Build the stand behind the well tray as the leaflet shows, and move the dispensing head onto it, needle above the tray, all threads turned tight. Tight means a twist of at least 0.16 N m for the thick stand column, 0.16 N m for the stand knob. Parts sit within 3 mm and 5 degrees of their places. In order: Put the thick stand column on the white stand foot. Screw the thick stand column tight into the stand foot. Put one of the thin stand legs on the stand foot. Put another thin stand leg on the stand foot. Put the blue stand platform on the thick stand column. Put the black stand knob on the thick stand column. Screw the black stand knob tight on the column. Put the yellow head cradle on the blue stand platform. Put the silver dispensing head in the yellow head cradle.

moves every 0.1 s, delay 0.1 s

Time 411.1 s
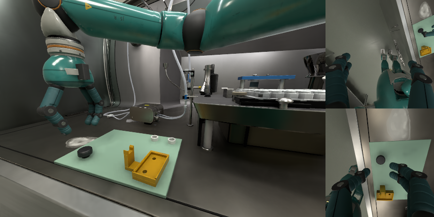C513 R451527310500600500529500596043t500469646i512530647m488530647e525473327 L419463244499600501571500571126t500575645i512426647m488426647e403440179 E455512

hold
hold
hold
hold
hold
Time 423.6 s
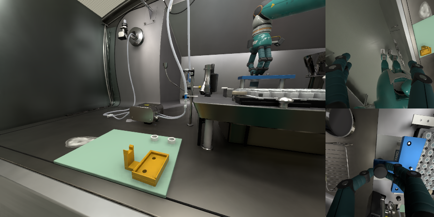C513 R607488377500600498465499406021t500481645i512519646m488519645e614450306 L419463244499600501571500571126t500575645i512426647m488426647e403440179 E455512

R501501499500559499500
R501501499500559500500
R501501499500560500500
R500501499500560499500
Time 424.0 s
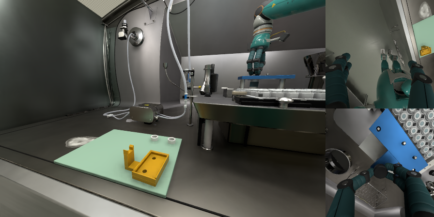C513 R607488377499600499405498467021t500481645i512519646m488519645e614450306 L419463244499600501571500571126t500575645i512426647m488426647e403440179 E455512

R500501499500559499500
R500501499500559500500
R500501499500559500500
R500501499500558499500e503501498
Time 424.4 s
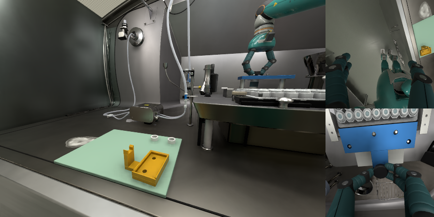C513 R607488377498600500415498552021t500481645i512519646m488519645e614449305 L419463244499600501571500571126t500575645i512426647m488426647e403440179 E455512

R500501499500550499500
R500501500500538500500
R500501500500521500500t500525489i500480492m500482494
R500501500500508500500t500526488i500479491m500481493
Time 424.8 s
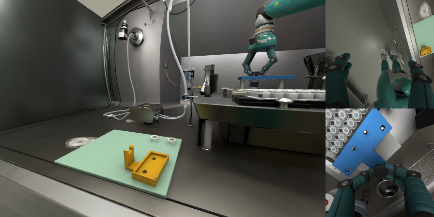C513 R607488376498600501456499590021t500481645i512519646m488519645e615449304 L419463244499600501571500571126t500575645i512426647m488426647e403440179 E455512

Rt500527487i500478491m500480493
hold
Rt500521491i500483494m500485495
R500501500499498500500t500507497i500494498m500495498
R500501500499495500500t500499500i500501500m500501500
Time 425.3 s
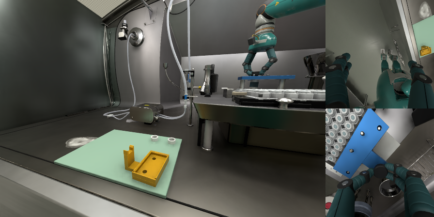C513 R607488376498600501457499590022t500481645i512520646m488519646e615449304 L419463244499600501571500571126t500575645i512426647m488426647e403440179 E455512

R500502500500485500500t500498500i500502500m500502500
R500501500500474500500t500497500i500503500m500503500
R500501501500459500500t500496500i500503500m500504500
R500500501500447500500t500495500i500504500m500505500
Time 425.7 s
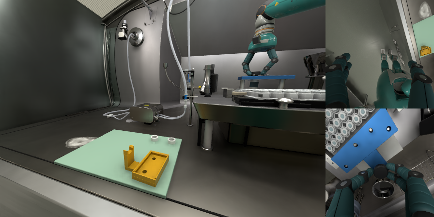C513 R607489376498600500426499568029t500477645i512523646m488523646e615449304 L419463244499600501571500571126t500575645i512426647m488426647e403440179 E455512

R500500501500442500500
R500500500499441501500
R500500500499440501500
R499500501500440501500
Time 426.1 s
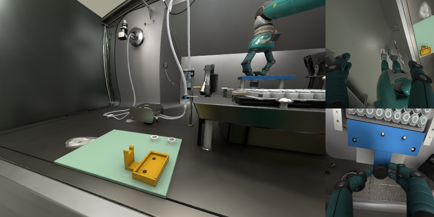C513 R607489377499600498401498487036t500473645i512526646m488526646e614449305 L419463244499600501571500571126t500575645i512426647m488426647e403440178 E455512

R499500501500441501500m500500501
R499500500500441500500
R499500500500441500500
R499500500500440501500t500499501
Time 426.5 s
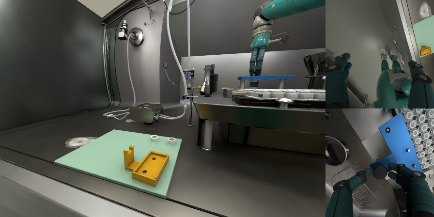C513 R607488377500600498447498415036t500473645i512526646m488527647e614449306 L419463244499600501571500571126t500575645i512426647m488426647e403440178 E455512

R499500500500440501500e502503500
R500500500500441501500
R499500500500441501500
R500501499500441500500
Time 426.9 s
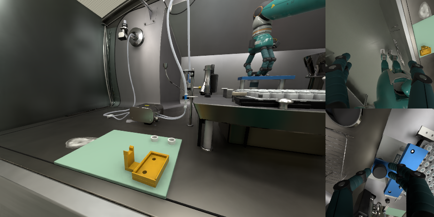C513 R606489377501600499532498405037t500472646i512526646m488527647e614450306 L419464244499600501571500571126t500575645i512426647m488426647e404440178 E455512

R499500499500441501500
R500500499500440501500
R500500499500440501500
R500500499500441501500
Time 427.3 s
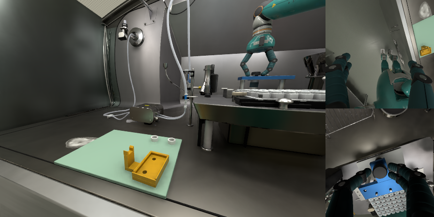C513 R606489376501600500594499465037t500472646i512526646m488527647e615450305 L419464244499600501571500571126t500575645i512426647m488426647e404440178 E455512

R500500500500441501500
R501500500500441501500
R501500500500441500500e502503499
R501500499500440500500
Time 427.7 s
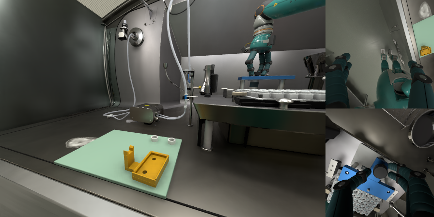C513 R607489376501600501587499550037t500472646i512526646m488527647e616450304 L419464244499600501571500571126t500575645i512426647m488426647e404440178 E455512

R500500500500440501500
R501500500500442501500
R500500500500451501500
R500500500500462500500
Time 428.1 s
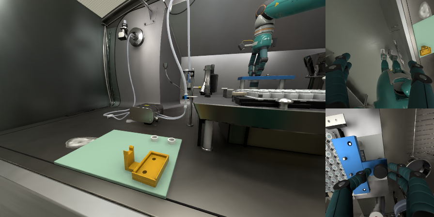C513 R607489376499600501522499598037t500472646i512526646m488527647e616450304 L419464244499600501571500571126t500575645i512426647m488426647e404440178 E455512

R500500500500478500500
hold
hold
hold
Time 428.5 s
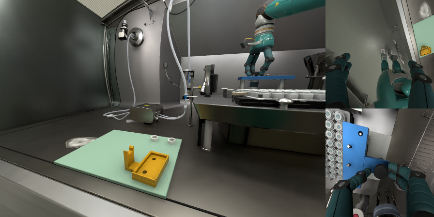C513 R607489376499600501503499600037t500472646i512526646m488527647e616450304 L419464244499600501571500571126t500575645i512426647m488426647e404440178 E455512

R500500500500502500500t500509500i500492500m500491500
R500500500500503500500t500513500i500488500m500487500
R500500500500503500500t500506499i500495500m500495499
R500500500500506500500t500506497i500496498m500495498
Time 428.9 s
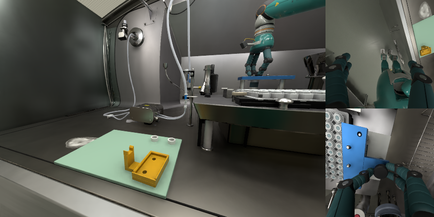C513 R607489376499600501506499600024t500479646i512521647m488520648e616450304 L419464244499600501571500571126t500575645i512426647m488426647e404440178 E455512

R500500500500515500500t500517492i500488495m500487494
R500500500500525500500t500526486i500480491m500479491
R500499500500540499500t500527486i500479491m500479491
R499499500500552499500t500527487i500479492m500478492
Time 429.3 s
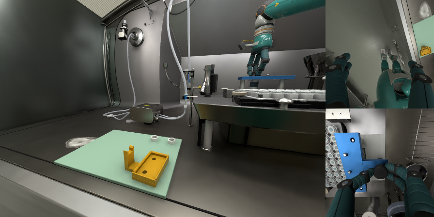C513 R606489376499600501542499591021t500481644i512520646m488519646e616450304 L419464244499600501571500571126t500575645i512426647m488426647e403440178 E455512

R500499501500558499500m500478491
R500499501500559500500e499503502
R500499501500559499500i500479492
R500499501500559499500
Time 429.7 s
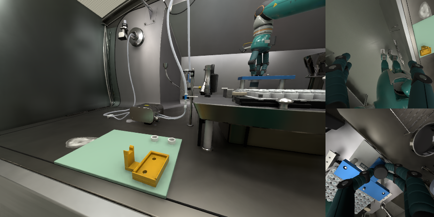C513 R606489377501600500596499526021t500481644i512519646m488519646e615450304 L419463244499600501571500571126t500575645i512426647m488426647e403440179 E455512

R501499501500559499500
R501499501501560499500
R501499500501560499500
R502499500500559499500
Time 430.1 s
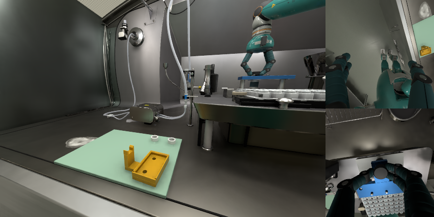C513 R606489377501600500582499442021t500481644i512519646m488519646e615450305 L419463244499600501571500571126t500575645i512426647m488426647e403440178 E455512

R502499500500559500500
R502499500500559499500
R502499499500559499500
R502499499500560499500
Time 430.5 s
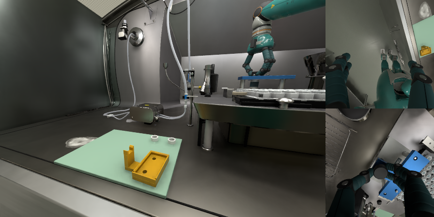C513 R606489377501600499508499400021t500481644i512519646m488519646e614449306 L419463244499600501571500571126t500575645i512426647m488426647e403440178 E455512

R502499499500559499500e500503502
R502499498500559499500
R502499498500559500500
R501499498500559500500
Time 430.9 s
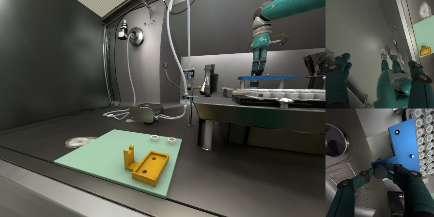C513 R607489377500600499428499430021t500481644i512519646m488519646e614450306 L419463244499600501571500571126t500575645i512426647m488426647e403440178 E455512

R501499498500559499500
R501499498500559499500
R500499498500559500500
R500499498500559500500
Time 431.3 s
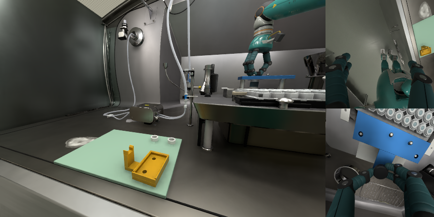C513 R607489377499600499401499511021t500481644i512519646m488519646e614449305 L419463244499600501571500571126t500575645i512426647m488426647e403440178 E455512

R500499498500559500500e503502499
R500499498500558499500
R499499499500550499500
R499499499500538500500
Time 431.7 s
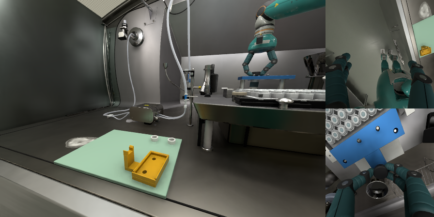C513 R607489376499600500440499580021t500481644i512520646m488519646e615449304 L419463244499600501571500571126t500575645i512426647m488426647e403440178 E455512

R500499499500521500500
R500499499500507500500
hold
hold
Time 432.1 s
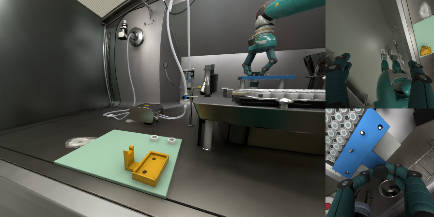C513 R607489376498600501456499590021t500481644i512520646m488519646e616449303 L419463244499600501571500571126t500575645i512426647m488426647e403440178 E455512

hold
R500499500499499500500t500520491i500483494m500483494
R500499500499496500500t500507497i500494498m500494498
R500499500500486500500t500499500i500501500m500501500
R500499499500475500500t500498500i500502500m500502500
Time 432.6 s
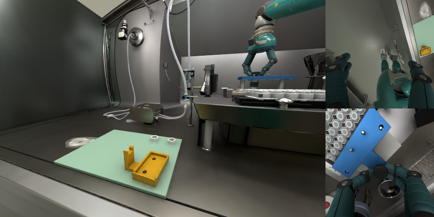C513 R607489376498600500448499585024t500479645i512521646m488520646e615449304 L419463244499600501571500571126t500575645i512426647m488426647e403440178 E455512

R500499500500460500500t500497500i500503500m500503500
R500500500500447501500t500496500i500503500m500504500
R500500500500442501500t500495500i500504500m500505500
R500500501500441501500i500503500
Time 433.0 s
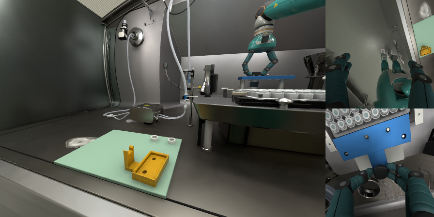C513 R607489376498600499409499541031t500476645i512524646m488524646e615449304 L419464244499600501571500571126t500575645i512426647m488426647e403440178 E455512

R500500501500441500500m500502500
R500500501500440500500
R500500501500441500500
R500500501500441501500t500499501
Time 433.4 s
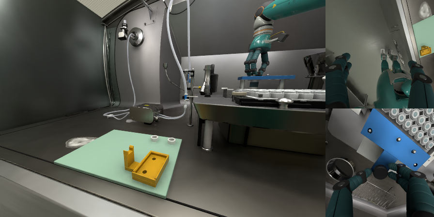C513 R607489377499600498416499446036t500473645i512526646m488527646e614450305 L419464244499600501571500571126t500575645i512426647m488426647e403440178 E455512

R499500500500441501500
R499500500500441500500
R499500500500440500500
R499500500500440501500
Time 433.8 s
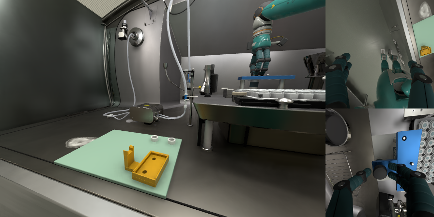C513 R607489377501600499488499401037t500472646i512526646m488527646e614449306 L419464244499600501571500571126t500575645i512426647m488426647e403440178 E455512

R499500500500441501500e502504501
R499500500500441500500
R498500500500440501500
R500500499500440500500
